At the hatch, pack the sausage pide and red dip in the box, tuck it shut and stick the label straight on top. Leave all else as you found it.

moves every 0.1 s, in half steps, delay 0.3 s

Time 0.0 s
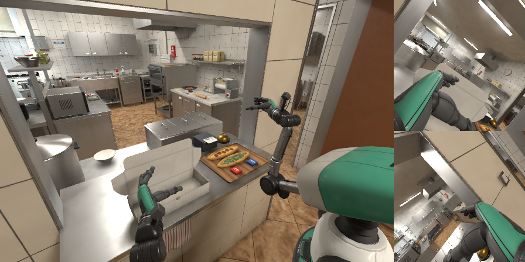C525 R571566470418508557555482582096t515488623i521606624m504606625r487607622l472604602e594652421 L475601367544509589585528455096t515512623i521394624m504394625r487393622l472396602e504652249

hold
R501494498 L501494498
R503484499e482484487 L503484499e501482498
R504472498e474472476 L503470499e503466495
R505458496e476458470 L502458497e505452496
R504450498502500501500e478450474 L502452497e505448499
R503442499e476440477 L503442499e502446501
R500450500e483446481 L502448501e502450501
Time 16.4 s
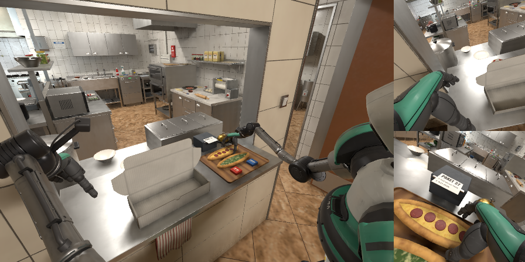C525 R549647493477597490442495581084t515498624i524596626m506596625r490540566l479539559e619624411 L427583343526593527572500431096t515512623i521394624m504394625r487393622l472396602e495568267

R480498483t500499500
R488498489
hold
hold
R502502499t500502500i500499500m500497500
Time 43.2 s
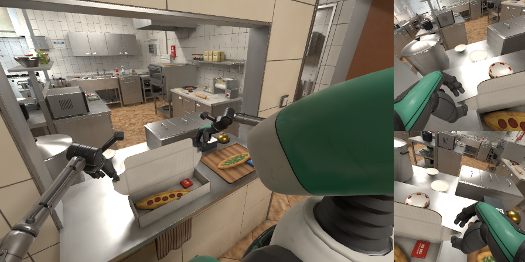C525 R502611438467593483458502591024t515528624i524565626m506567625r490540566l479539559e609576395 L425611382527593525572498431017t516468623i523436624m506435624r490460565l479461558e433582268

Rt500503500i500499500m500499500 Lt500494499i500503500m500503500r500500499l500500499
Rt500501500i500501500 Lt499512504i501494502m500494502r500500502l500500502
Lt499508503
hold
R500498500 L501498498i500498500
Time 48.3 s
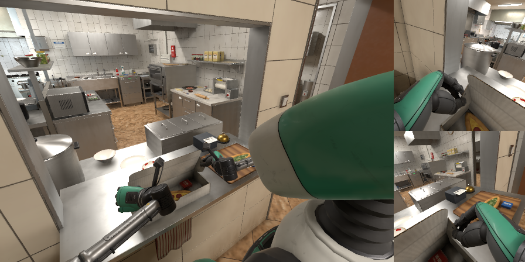C525 R508621415437563545545482588000t518539624i525554627m506550624r490543556l478541551e608585394 L445621369477564574597518515000t518458624i524440626m506448624r490457556l478458551e435592267

R504552489528484515500e523554477 L514544492523516523500
R504550489527484514500e521550477 L513542494523516523500
R502544489523486509500e515542479 L514538497518516520500t496490496
R501538491517488506500t495513495e511536481 L510530499512512514500
R497524493510492503500e507522488 L510516503506508509500
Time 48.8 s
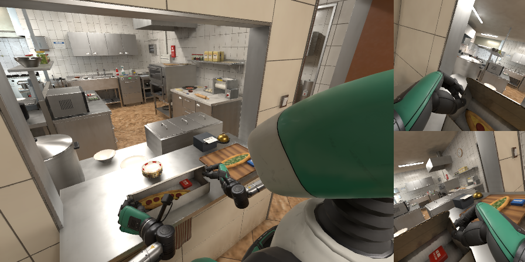C525 R511631412422537551539465585000t519537625i525555627m506549623r490543556l478541551e615596389 L447631365476538589593536509000t517459625i523440626m506449624r490457556l478458551e437598259

R496518495503494499500 L509510505
hold
hold
Rt496510497i498491497 Lt497492497i499508498
Rt498503499i499497499 Lt499497499i500503499m500501500
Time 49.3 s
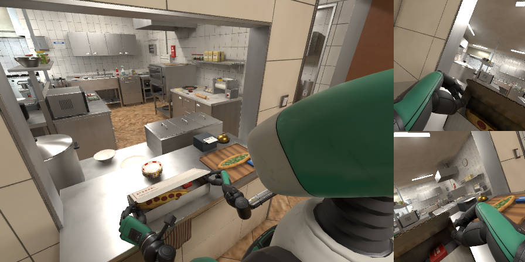C525 R512633411420530551538460583000t518537625i525556627m506549623r490543556l478541551e616601387 L447634364477532592591540509001t516460625i523440626m506448624r490457556l478458551e438600258

Rt500499500i500501500m500501500 Lt500501500i500499500m500499500
Rt500499500m500502500 Lt500501500i500499500m500498500
Rt500499499i500502500m500503500 Lt499502500i500499500m500497500
Rt499498499i500506501m500503500 Lt499502499i500499499m500497500
Rt498495499i500507499m500506500r500499501l500499501 Lt499507499i500496499m500494500r500501501l500501501
Rt496492499i500511498m500509501r500499502l501497503 Lt498509500i500496499m500493501r500500503l500500503
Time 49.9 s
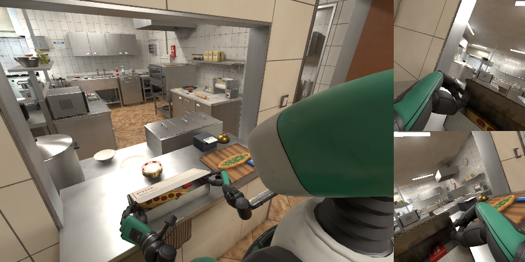C525 R512634411419531550537460584005t520534625i525557627m506551623r490543556l478541551e616601387 L448634365478532592591540508005t517462625i523436627m506447624r490457556l478458551e438600258

Rt497496500i499507496m500509502r500498506l500498505 Lt499506500i500498499m500493501r500501504l500501504
Rt497500500i499504496r500499504 Li500501499r500503505l501502506
Rt498502500i499498499m500503501r500497504l500500503 Lr500502506
Rt498502500i500496501r500499505l500501503 Li501503499l500501502
Rt498502500 Lt499500500r500499503l500500502
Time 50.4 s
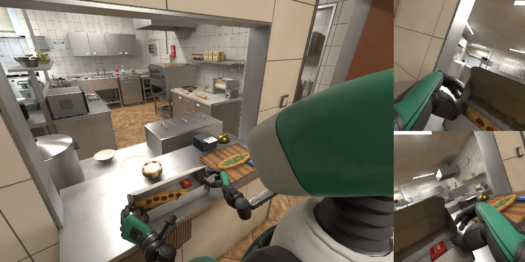C525 R511634411419532550536460584020t517529624i524567625m506561624r490541560l478539554e616601387 L448634365479533592591540507020t516470625i523431626m506439625r490458559l478459554e438600258

Rt498501500i500497501l501500502 Li500503499r500500502
Rt499503499i500501500m500499500l501499502 Li500503499
R500500500t500504498i500500499m500498499r500501498l501500499 Le507516488
Rt500503499r500500497l500500498 Li500503500e517534473
Ri500499500m500499500 Le522542467
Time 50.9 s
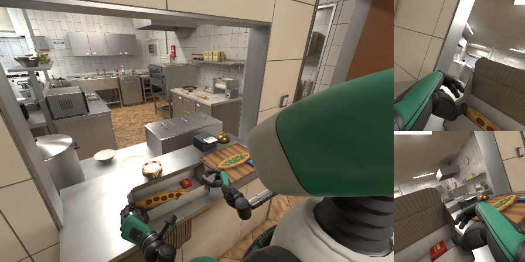C525 R511634411419532550536460584017t516532624i524564626m506562625r490540565l479539558e616601387 L448634365479533592591540507020t515470624i524433625m506438625r490459565l478460559e438600258

Rr500500497l500500498 Le527544467
Rt500501500l500501498 Li499502500e530544469
Rt499496501i500498500m500502501r500500502l500500502 Le532544470
Rr500500505l500499504 Li499501500e535544472
Ri500498500 Le540546473
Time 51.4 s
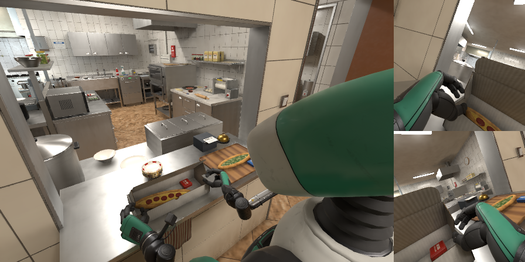C525 R511634411419532549536460584013t516535623i524564625m506561625r490540562l479539556e616601387 L448634365479533592591540507019t515470624i524435625m506437625r490460566l478460559e443610251

L502500501e544546473
Rt500498501i500498500 Le550546474
Li500500501e555546475
Rt500498501 Le560546478
Le566548479
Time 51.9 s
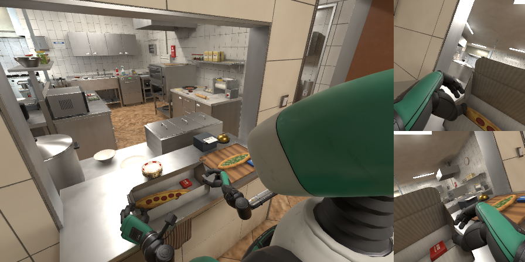C525 R511634411419532550536460584016t515532624i524563626m506562626r490540566l478539560e616601387 L448634365479533592591540507018t515470624i523435625m506437625r490460566l478460559e454622244

Rt499498500 Li501500500e573546483
Le580544488
Ri499498499 L500500500500500500500e587542492
Li500500499e591538497
Le596534504
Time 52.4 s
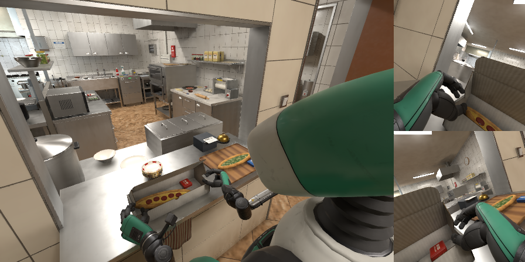C525 R511634411419532549536460584017t516531625i524563626m506562626r490540566l478539560e616601387 L448634365479533592591540507019t515470624i524434626m506437625r490460566l478460559e472634239

Le599528511
Rt499499500 Le600524516
R502500497i500501500 L503500495i500501500e593516516
R514494488502502501500t498498500 L508496479i500502500e566504495
R529488480501502503500 L509490461502498501500i500503500e536492471
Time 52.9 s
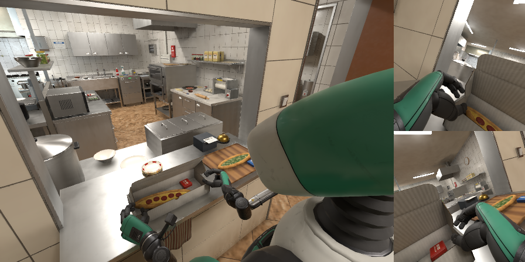C525 R511634411419532549536460584016t516531625i523561625m506562626r490540566l478539560e616601387 L448634365479533592591540506019t515470624i524434625m506437625r490460566l478460559e496642241

R540482477501502503500 L501484449503496499500e514486457
R546478486501502503500t499500500 L486482445
R554476507t501501500 L463476449498502499500
R558470528500498496500 L442470460494510499500e417472448
R546460540498490485500t501501500 L431464482486524496500e353450446
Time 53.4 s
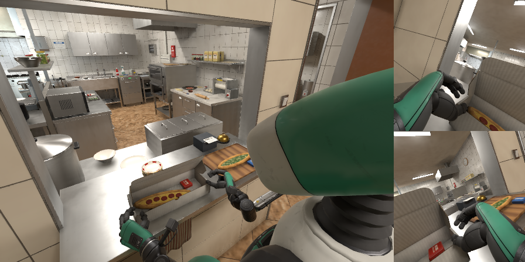C525 R517632407419531550537460584018t514529625i523562625m506562626r490540566l478539560e622599385 L449632357477532592591540509017t515470624i524437625m506437625r490460566l478460559e505640234

R532450540497484475500 L432462504479536492500e315420454
R515442537496478465500 L436462520473544491500e311392472
R505440534494474459500 L445464530470546491500e326368491
R495444527495474462500 L454470533474544493500e358366507
R489452522496478467500 L465476535477536495500e393380522
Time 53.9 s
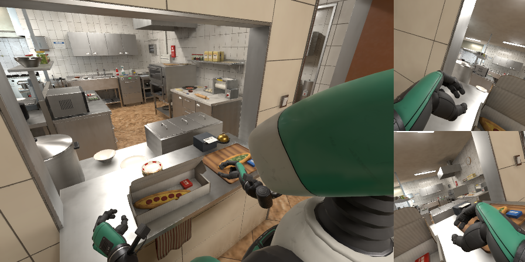C525 R529623414421542544526458587017t515530624i523562625m506563626r490540566l478539560e640583379 L435624352496543590592536486017t515470624i524437625m506437625r490460566l478460559e470624222

R484456518499480471500 L472482535480532495500e420398531
R481456516500482472500 L471484536479530497500e439420543
R469456512502482473500 L470488542478528498500e456460557
R458456507504482474500 L475490553479530499500e469496575
R452456506504482474500 L484494565479534499500e481530598
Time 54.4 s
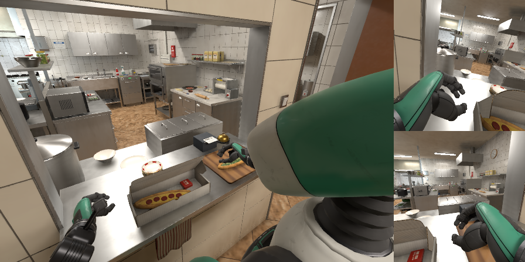C525 R527610420431567527494457590017t515531624i523562625m506563626r490540566l478539560e645575376 L426619360528560575582525449017t515470624i524437625m506437625r490460566l478460559e443596229

R440450503506482471500 L488494586476540502500
R424446498506480466500 L494496606472548504500
R416456489506480471500 L515498614474546505500
R419470479505484477500e413480543 L539504610475540506500
R427486470505490484500e417482534 L561510596481528507500
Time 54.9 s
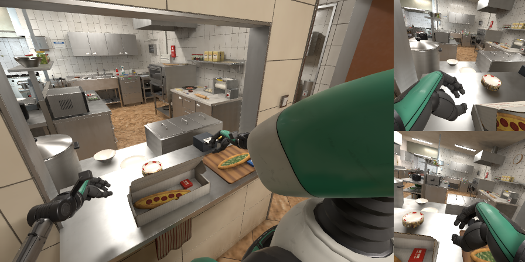C525 R515599421446582520469458586017t515531624i523562625m506563626r490540566l478539560e632573386 L421617376547573550562512423017t515470624i524437625m506437625r490460566l478460559e438600258

R432494461505494491500e423488526 L576510583489520507500
R435504456503494495500 L584516574491514506500
R434506455503496495500 L582516573491514506500
R433508457503496495500 L575520569492512505500
R432512459 L569528560495508504500
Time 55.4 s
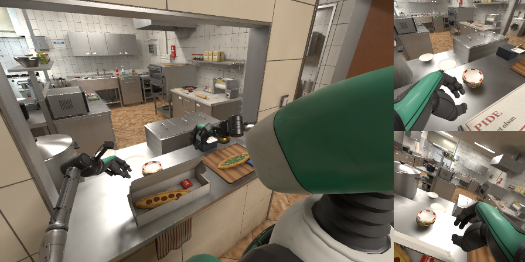C525 R495594414458589518453462580017t515531624i523562625m506563626r490540566l478539560e611570395 L434619400554581521536500407017t515470624i524437625m506437625r490460566l478460559e444596290

R433510460502498497500e425494504 L560536548498504503500
R439508458502498497500 L555540536499502502500
R451504466502498497500 L544534524
R464508474502498497500 L533530515
R480502486 L517516510
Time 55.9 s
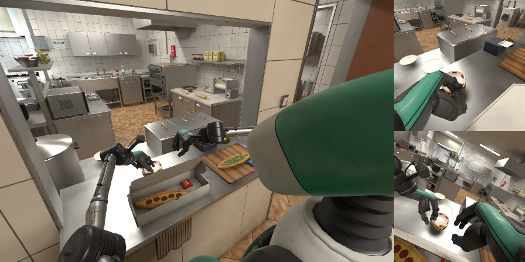C525 R476596403461590518449462577017t515531624i523562625m506563626r490540566l478539560e591569397 L454627416553584512528496404017t515470624i524437625m506437625r490460566l478460559e453595305

hold
hold
hold
R508506484t500503500m500497500 L501508494t500498500i500501500m500501500
R515516467501500503500t500505500i500497501m500495500 L502520492501502498500t500495500i500504500m500504500
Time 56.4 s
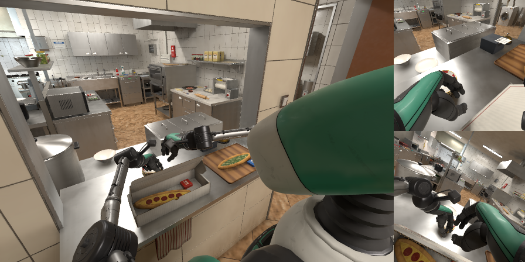C525 R472598399463591519448463577017t515531624i523562625m506563626r490540566l478539560e585569396 L458631419553584512528496404017t515470624i524437625m506437625r490460566l478460559e456596306

R520522459t500505500m500494500 L503528490
R523526458502502501500t500505500i500495500m500494500e506508501 L503526490500502500500t500495500i500504500m500504500
R524532456502502501500t500505500i500493500m500494500e500508500 L502526492t500495500i500504500m500504500
R525540454503502502500t500504500i500494500m500494500 L502528492500502500500i500504500m500504500e497510493
R526546457505500503500t500504500i500494500 L504526493t500495500i500505500m500504500
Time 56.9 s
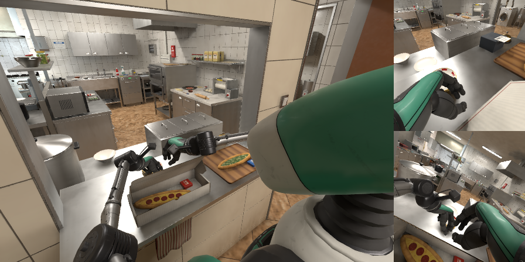C525 R475601393461590519449461577008t515535625i523560626m506557626r490540566l478539560e587571396 L459635417554583512527496404010t515465624i524441625m506441625r490460566l478460559e456599305

R525552459507500504500t500501500i500497499m500498499 L503520495t500495500i500505500m500504500
R524564461505500503500t501508498i499494498m500495498r500500498l501501499 L505522491i500505500m500504500
R521566466507500504500t502515494i498491496m499491495r500500497l501500497 L506512490t500496499i499502500m500502500
R517564473509500505500t502520491i498489495m499489494l501500497 L504506493t501489496i498504498m500504498r500500498l501500499
R513564478510500506500t501511495i499493497m500493496r500500497l501500497e494534494 Lt502482493i497508497m499508496r500500497l501500497
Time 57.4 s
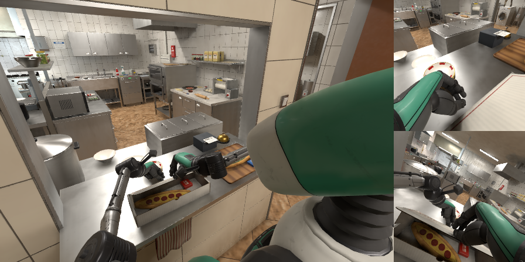C525 R481613382459588524451456575000t515542624i523552626m506551626r490540566l478539560e587578396 L460642415554584512526497404000t515459625i524447625m506447625r490460566l478460559e456602303

R511562486510500506500t500501499i499498499m501498499r500500497l501501497e492530493 Lt501490497i499505498m500504498r500500497
R509558489512500507500t500499500i499499500m500499500 Lt501497499i500502499m500501499r500500497
R505550491515500509500r500500497l500500498 Lr500500497l500500498
R503542495519500511500r499501498l499501499 Ll500500498
R501536498522500513500 Lr500499498l500499498
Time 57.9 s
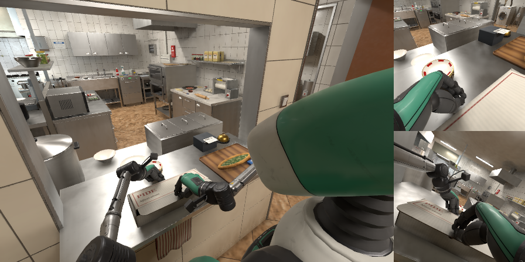C525 R485629377454583531453448571000t516543623i524551625m507550625r491540562l480540555e586587394 L460643414554584512527497404000t515455624i523448625m506449625r490460563l479460557e455603302

R499536502526500516500r499501500l500500501e481528489
R495542509530500520500t501509497i498495498m499495497e476530486
R491544515530500520500t502516493i497491496m499491495r500501500l501500500 Lm500502500r500499500l500500501
R492534514519500511500t502519492i497490496m499490495r500501498l500501498
R496518511
